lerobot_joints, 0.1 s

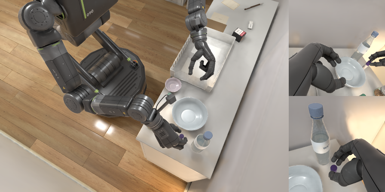R joints 48 17 -21 90 15 -71 62, 684 -170 86, 28 46 -84, 86 -50 1, 21, tips 15 27 125, 24 63 126, 6 63 126, -10 42 60, -21 40 55. L joints 77 50 -81 107 33 -25 112, 589 62 142, 12 -84 -53, -99 -14 0, 35, tips 15 -22 124, 24 -72 125, 6 -72 125, -10 -40 66, -21 -39 60. Torso joints 143. Camera 724 -383 880, -30 29 -91, 77 64 -5
{"right_j1.pos": 48.1, "right_j2.pos": 17.3, "right_j3.pos": -20.6, "right_j4.pos": 90.3, "right_j5.pos": 15.3, "right_j6.pos": -70.6, "right_j7.pos": 62.4, "right_grip.pos": 22, "right_thumb_x.pos": 15.1, "right_thumb_y.pos": 27.2, "right_thumb_z.pos": 125.0, "right_index_x.pos": 23.8, "right_index_y.pos": 63.0, "right_index_z.pos": 125.6, "right_middle_x.pos": 6.1, "right_middle_y.pos": 62.9, "right_middle_z.pos": 126.3, "right_ring_x.pos": -9.7, "right_ring_y.pos": 41.8, "right_ring_z.pos": 60.4, "right_little_x.pos": -21.2, "right_little_y.pos": 40.3, "right_little_z.pos": 54.8, "left_j1.pos": 76.8, "left_j2.pos": 49.7, "left_j3.pos": -81.0, "left_j4.pos": 107.0, "left_j5.pos": 32.5, "left_j6.pos": -24.8, "left_j7.pos": 112.1, "left_grip.pos": 37, "left_thumb_x.pos": 15.0, "left_thumb_y.pos": -21.5, "left_thumb_z.pos": 124.4, "left_index_x.pos": 23.6, "left_index_y.pos": -71.9, "left_index_z.pos": 125.1, "left_middle_x.pos": 5.8, "left_middle_y.pos": -71.5, "left_middle_z.pos": 125.3, "left_ring_x.pos": -9.7, "left_ring_y.pos": -40.3, "left_ring_z.pos": 66.1, "left_little_x.pos": -21.3, "left_little_y.pos": -39.5, "left_little_z.pos": 59.8, "t1.pos": 143.0}

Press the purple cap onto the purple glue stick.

{"right_j1.pos": 50.4, "right_j2.pos": 18.0, "right_j3.pos": -22.3, "right_j4.pos": 90.4, "right_j5.pos": 15.6, "right_j6.pos": -73.6, "right_j7.pos": 63.0, "right_grip.pos": 7, "right_thumb_x.pos": 15.1, "right_thumb_y.pos": 34.3, "right_thumb_z.pos": 125.0, "right_index_x.pos": 23.8, "right_index_y.pos": 57.1, "right_index_z.pos": 125.7, "right_middle_x.pos": 6.1, "right_middle_y.pos": 56.0, "right_middle_z.pos": 125.4, "right_ring_x.pos": -9.7, "right_ring_y.pos": 39.8, "right_ring_z.pos": 66.2, "right_little_x.pos": -21.2, "right_little_y.pos": 39.3, "right_little_z.pos": 59.6, "left_j1.pos": 76.8, "left_j2.pos": 49.7, "left_j3.pos": -81.0, "left_j4.pos": 107.0, "left_j5.pos": 32.5, "left_j6.pos": -24.8, "left_j7.pos": 112.1, "left_grip.pos": 37, "left_thumb_x.pos": 15.2, "left_thumb_y.pos": -21.3, "left_thumb_z.pos": 124.4, "left_index_x.pos": 23.6, "left_index_y.pos": -71.5, "left_index_z.pos": 125.2, "left_middle_x.pos": 5.8, "left_middle_y.pos": -71.7, "left_middle_z.pos": 125.3, "left_ring_x.pos": -9.7, "left_ring_y.pos": -40.3, "left_ring_z.pos": 65.9, "left_little_x.pos": -20.9, "left_little_y.pos": -39.7, "left_little_z.pos": 60.0, "t1.pos": 143.1}
